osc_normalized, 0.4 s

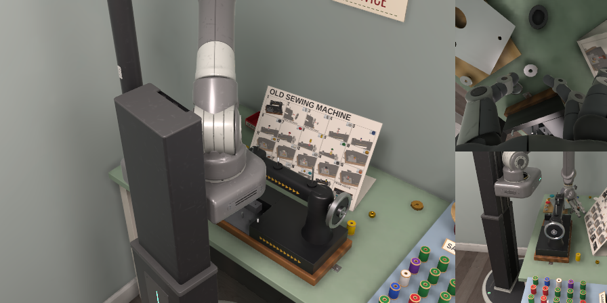R 303 281 64, -1 2 -100, 89 -45 -2, 49, tips 0 -37 176, 30 124 157, 0 35 178, -30 125 157. Base. Camera -625 -882 1321, 50 61 -62, 76 -65 -2

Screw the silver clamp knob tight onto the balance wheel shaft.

[-0.019, 0.020, -0.037, -0.017, -0.002, -0.015, 0.36, 0.000, 0.000, 0.000, 0.000, 0.000, 0.000, 0.000, 0.000, 0.000, 0.000, 0.000, 0.000, 0.000, 0.000, 0.000]
